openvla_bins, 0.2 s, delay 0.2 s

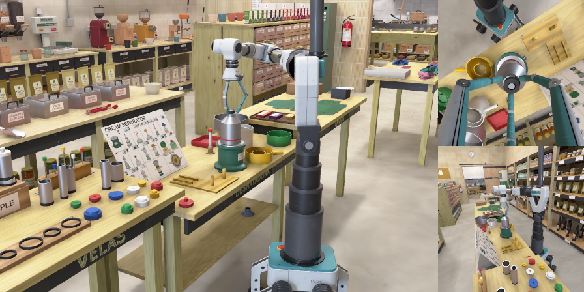R 58 -164 2241, 0 96 29, -100 -1 2, 44, tips 0 -28 199, 24 14 199, -25 14 200. Base. Camera 773, 0 -96 -29

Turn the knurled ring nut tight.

128 128 128 128 129 128 57 128 130 128 125 127 128 131 126 127 128 128 128
